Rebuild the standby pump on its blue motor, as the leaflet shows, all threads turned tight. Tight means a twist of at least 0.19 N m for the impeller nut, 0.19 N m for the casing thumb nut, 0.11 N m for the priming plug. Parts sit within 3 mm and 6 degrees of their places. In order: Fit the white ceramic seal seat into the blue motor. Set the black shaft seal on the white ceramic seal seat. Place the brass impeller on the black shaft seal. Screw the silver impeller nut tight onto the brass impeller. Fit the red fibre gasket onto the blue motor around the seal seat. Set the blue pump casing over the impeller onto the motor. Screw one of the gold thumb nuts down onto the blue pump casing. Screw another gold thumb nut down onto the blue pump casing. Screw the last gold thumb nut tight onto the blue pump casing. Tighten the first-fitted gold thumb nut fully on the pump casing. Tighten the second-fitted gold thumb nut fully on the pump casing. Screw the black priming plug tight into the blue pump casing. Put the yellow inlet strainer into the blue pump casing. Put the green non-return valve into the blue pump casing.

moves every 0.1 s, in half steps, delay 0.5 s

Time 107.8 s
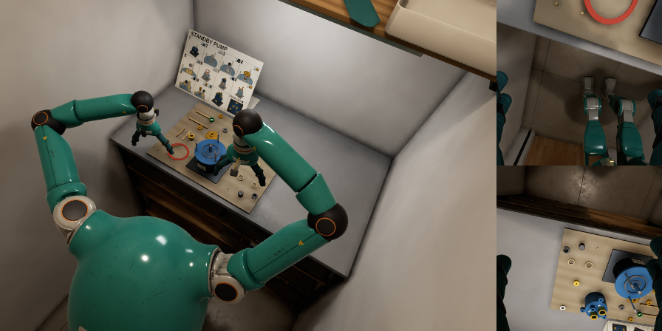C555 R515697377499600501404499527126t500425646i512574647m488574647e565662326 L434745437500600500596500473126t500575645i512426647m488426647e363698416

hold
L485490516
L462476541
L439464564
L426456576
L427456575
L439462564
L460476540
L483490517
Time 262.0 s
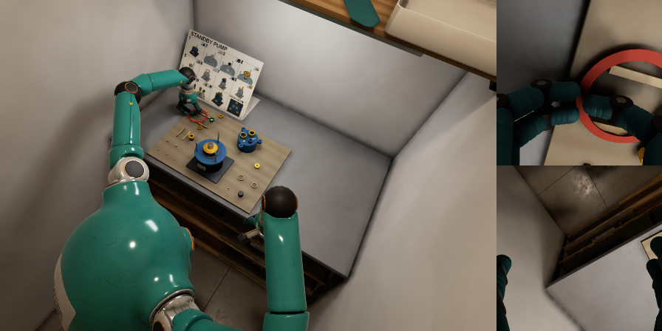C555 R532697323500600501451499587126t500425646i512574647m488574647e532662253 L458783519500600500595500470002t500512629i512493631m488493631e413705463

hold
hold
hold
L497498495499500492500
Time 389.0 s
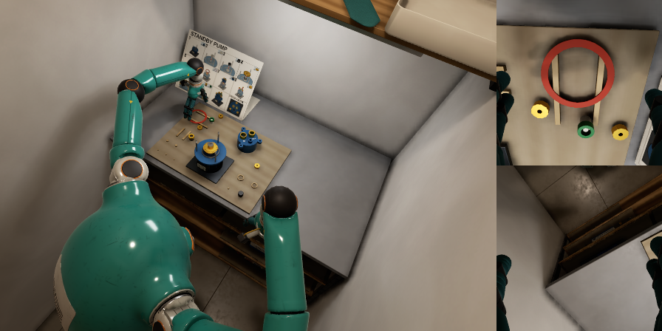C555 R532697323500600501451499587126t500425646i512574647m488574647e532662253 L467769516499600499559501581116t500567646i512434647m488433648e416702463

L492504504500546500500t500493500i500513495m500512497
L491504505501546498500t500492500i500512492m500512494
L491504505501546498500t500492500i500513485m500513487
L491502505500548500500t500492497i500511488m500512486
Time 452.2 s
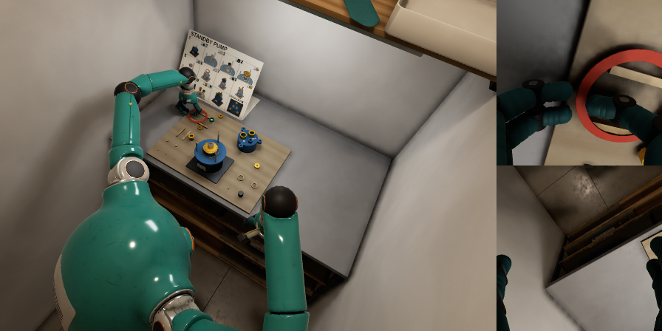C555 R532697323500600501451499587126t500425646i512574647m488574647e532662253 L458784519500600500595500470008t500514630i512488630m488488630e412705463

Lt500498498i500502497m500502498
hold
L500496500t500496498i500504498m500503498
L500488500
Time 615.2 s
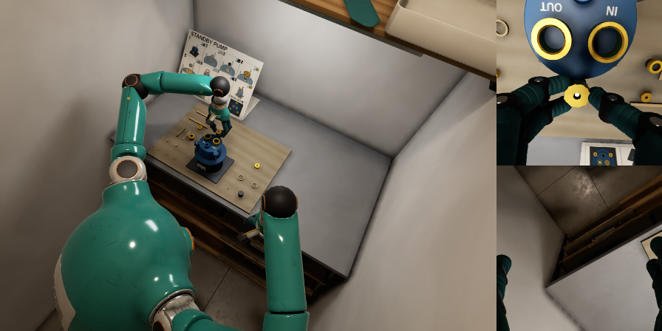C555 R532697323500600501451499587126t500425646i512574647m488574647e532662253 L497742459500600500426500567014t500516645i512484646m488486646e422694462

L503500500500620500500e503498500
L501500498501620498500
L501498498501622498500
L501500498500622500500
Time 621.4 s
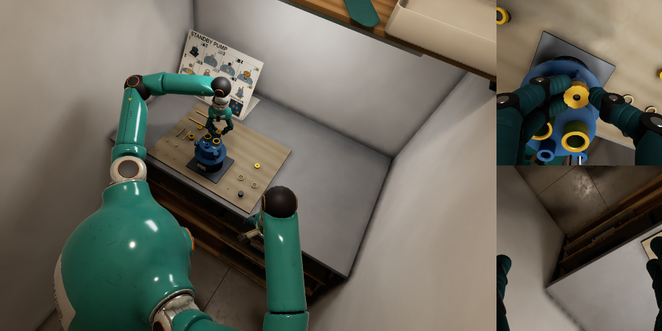C555 R532697323500600501451499587126t500425646i512574647m488574647e532662253 L497742459500600500597500475015t500516645i512485646m488483647e423696462

L498498499500614500500
L497498500500616500500
L499498502500614500500
L499498502500614500500
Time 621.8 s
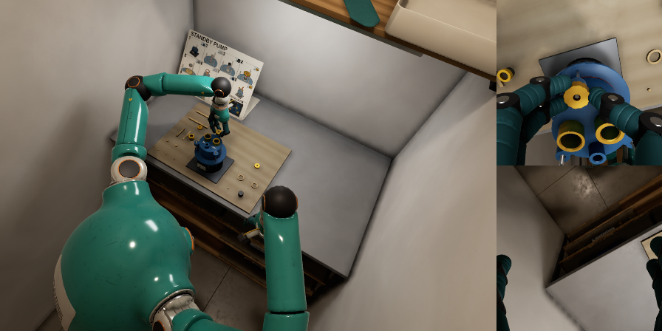C555 R532697323500600501451499587126t500425646i512574647m488574647e532662253 L497742458500600500547500412015t500516645i512485646m488483647e423696462

L499498502500614500500e493498499
L499498502500614500500
L499498504500614500500
L499498504500590500500
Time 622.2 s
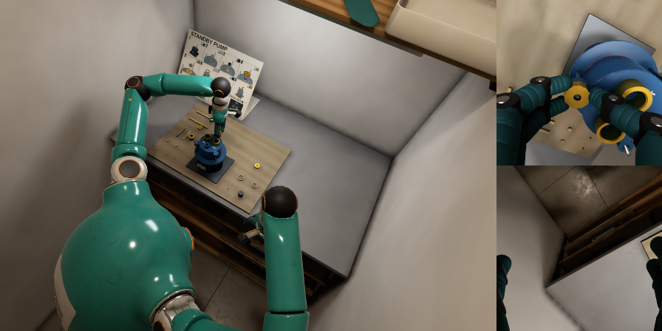C555 R532697323500600501451499587126t500425646i512574647m488574647e532662253 L497742458500600500465500406015t500517645i512485646m488484647e423697463

L500498503500544500500
hold
hold
Lt500490497i500506498m500507498
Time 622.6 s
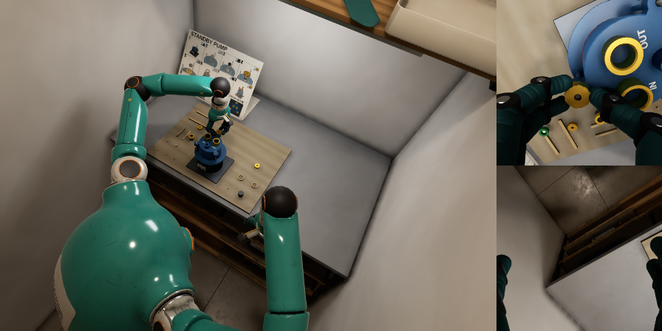C555 R532697323500600501451499587126t500425646i512574647m488574647e532662253 L497742458500600500411500454015t500517645i512486646m488484646e423697463

Lt500497499i500502499m500502499
Lt500501500i500499500m500499500
Lt500502500i500498500m500498500
Lt500503500i500497500m500497500
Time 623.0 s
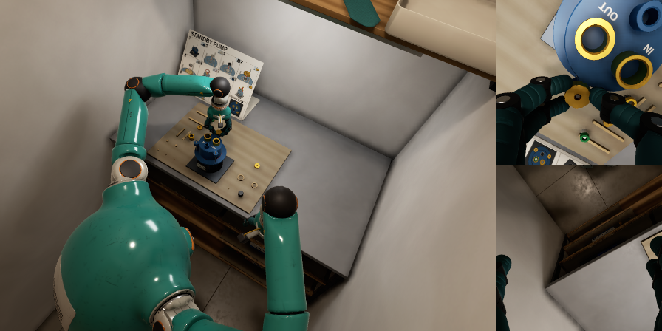C555 R532697323500600501451499587126t500425646i512574647m488574647e532662253 L497742458500600500400500493016t500518645i512485646m488483647e423698463

L500500500500500500500t500504500i500496500m500496500
Lm500496500
Li500496500
Li500497500
Lm500499500
hold
L500492500i500499500
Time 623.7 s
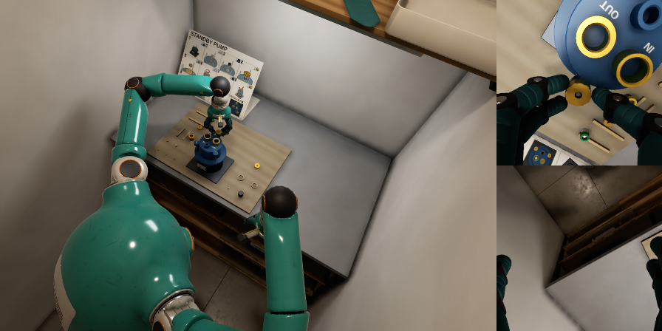C555 R532697323500600501451499587126t500425646i512574647m488574647e532662253 L497742459500600500400500493024t500522646i512482646m488480647e423698463

L500482500
L500474500
L500472500
L500482500
L500494500
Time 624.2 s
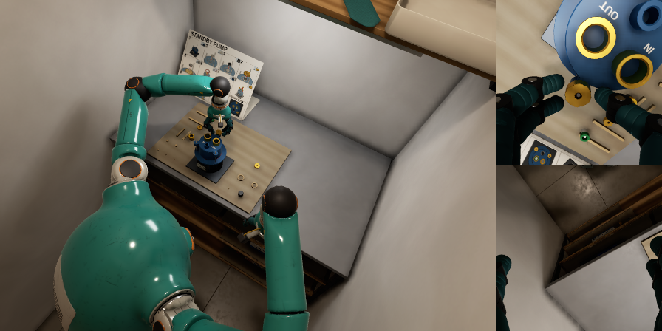C555 R532697323500600501451499587126t500425646i512574647m488574647e532662253 L497741459500600500400500493028t500523646i512478646m488478647e423698463

hold
hold
hold
L488498521500456500500t500503500i500497500m500497500
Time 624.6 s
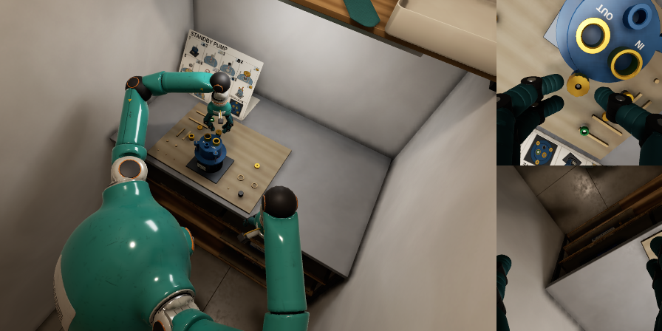C555 R532697323500600501451499587126t500425646i512574647m488574647e532662253 L497736459500600500400500493028t500523646i512478647m488478647e424697463

L473500543500410500500
L467518553500392500500t500503500e461492494
L469540552500390500500
L470552550500390500500
L469558552500390500500
L470556553500390500500
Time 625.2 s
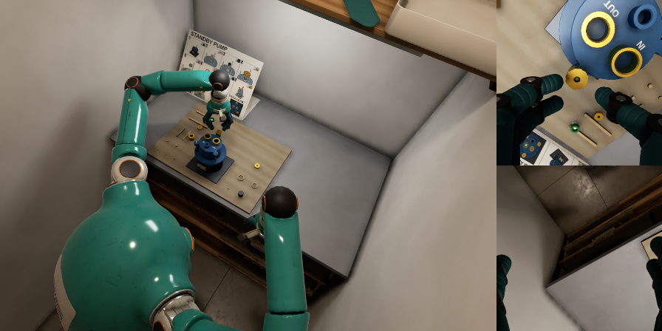C555 R532697323500600501451499587126t500425646i512574647m488574647e532662253 L494736463500600500408500462032t500525646i512476647m488476647e421697462

L470556553500390500500
L470556550500392500500
L470554550501392498500
L469554552501390498500
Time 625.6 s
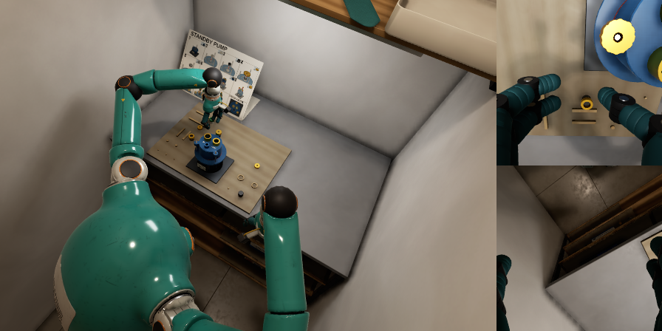C555 R532697323500600501451499587126t500425646i512574647m488574647e532662253 L487747474500600500464500407035t500527646i512475647m488475647e414697461

L470554550500392500500
L472550547500400500500
L477544541500412500500
L486526524500446500500
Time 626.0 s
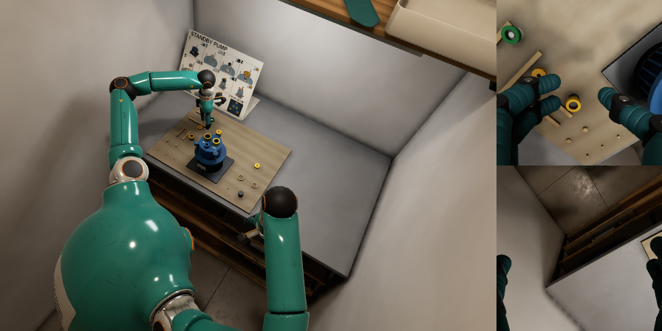C555 R532697323500600501451499587126t500425646i512574647m488574647e532662253 L481759485500600500543500410035t500527646i512475647m488475647e409698461

L495510509
hold
hold
L499522502500498500500
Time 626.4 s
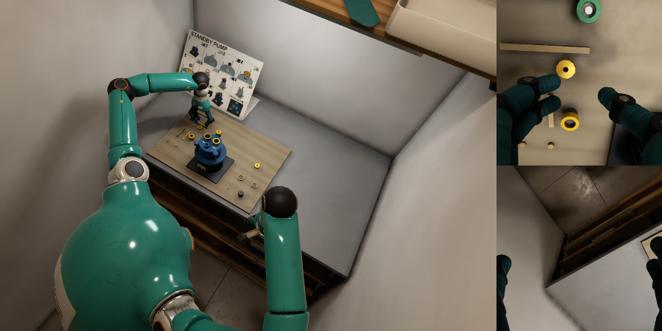C555 R532697323500600501451499587126t500425646i512574647m488574647e532662253 L474769495500600500593500462035t500527646i512475647m488475647e408700461

L497546503500496500500
L499550502e509502502
L500536500e506502502
L501518498
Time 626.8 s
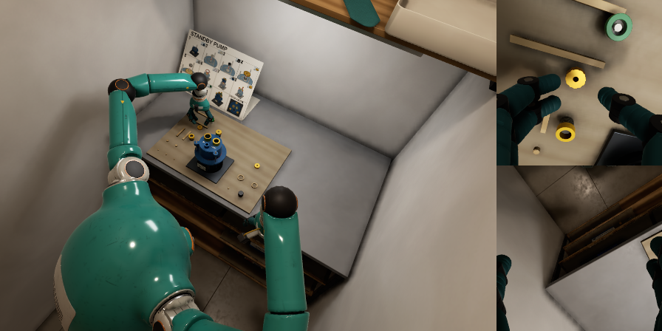C555 R532697323500600501451499587126t500425646i512574647m488574647e532662253 L474771497500600500595500470035t500527646i512475647m488475647e408700461

L497508500
hold
Lt500496500i500504500m500504500
Lt500495500i500505500m500505500
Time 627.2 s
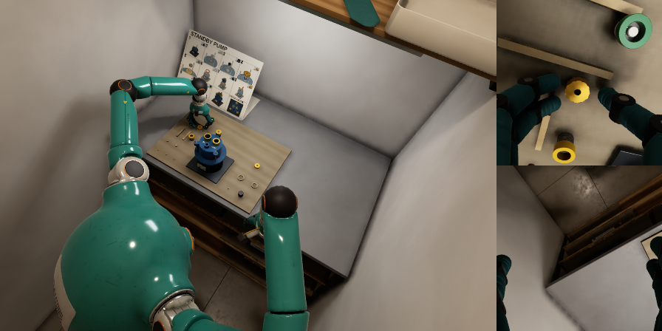C555 R532697323500600501451499587126t500425646i512574647m488574647e532662253 L474779497500600500596500472035t500527646i512475647m488475647e410702462

Lt500495500i500505500m500505500
Lt500495500i500505500m500505500
Lt500495500i500505500m500505500
Lt500495500i500505500m500505500
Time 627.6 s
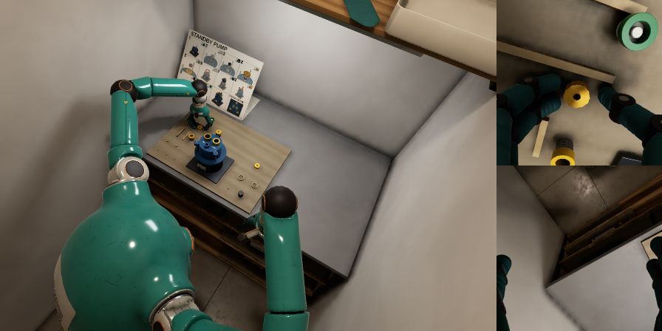C555 R532697323500600501451499587126t500425646i512574647m488574647e532662252 L473781497500600500596500472033t500526646i512475647m488475647e410702462

Lt500495500i500505500m500505500
Lt500500499i500505500m500500499
Lt500496498i500502499m500503498
Lt500491496i500505497m500507497
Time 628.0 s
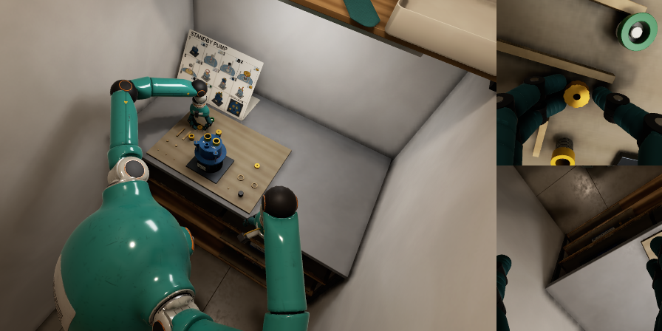C555 R532697323500600501451499587126t500425646i512574647m488574647e532662252 L473780497500600500596500472021t500519646i512481647m488481647e410702462

Lt500487495i500507497m500509497
Lt500490497i500506498m500508498
hold
L500492500
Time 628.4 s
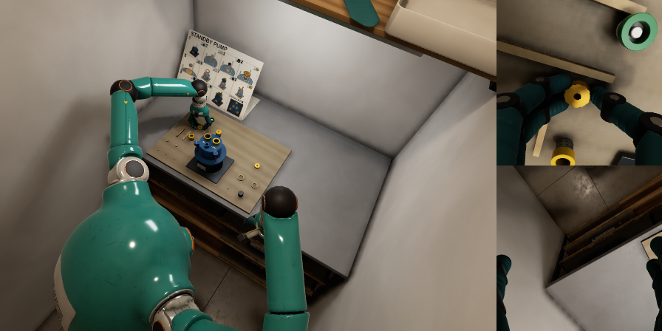C555 R532697323500600501451499587126t500425646i512574647m488574647e532662252 L473780497500600500596500472018t500519646i512484647m488483646e410702462

L500482500t500492497
L500470500
L501466498
L501476498
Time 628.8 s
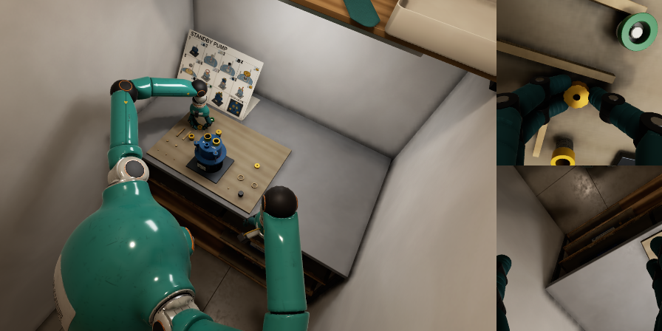C555 R532697323500600501451499587126t500425646i512574647m488574647e532662252 L473780497500600500596500472016t500516645i512484646m488483647e410702462

hold
hold
hold
L500478474500460500500
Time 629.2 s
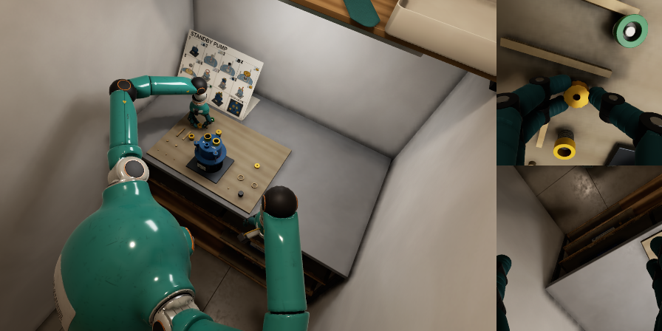C555 R532697323500600501451499587126t500425646i512574647m488574647e532662252 L473775497500600500596500472016t500517645i512484646m488483647e409701461

L500454449500418500500
L499440438500400500500t500491497i500507498m500509497
L500440436499396502500t500489496i500508497m500510496
L501440434499392502500t500488495i500509497m500511496
L501440434497390500500
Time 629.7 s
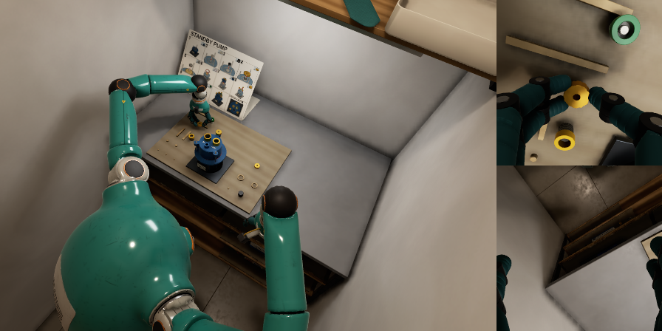C555 R532697323500600501451499587126t500425646i512574647m488574647e532662252 L473774496500600500597500475016t500517645i512484646m488483647e408700461

L500440433497390500500
L500440433499392502500
L500440436499392502500
L500442436497394500500
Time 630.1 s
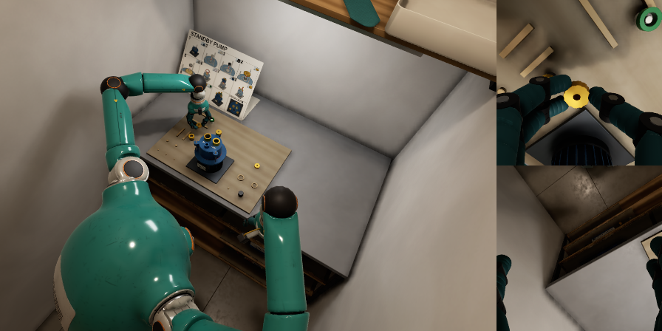C555 R532697323500600501451499587126t500425646i512574647m488574647e532662252 L474761483500600501588499547015t500516645i512485646m488483646e402695458

L500446436499394502500
L501454434499394502500
L503466436500394500500
L502488437500394500500
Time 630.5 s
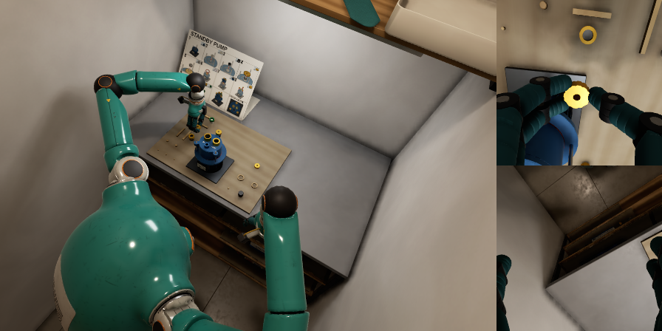C555 R532697323500600501451499587126t500425646i512574647m488574647e532662252 L474748469500600501528499596015t500516645i512485646m488483646e399692456

L501504444497404500500
L501508467497442500500
hold
L500500500
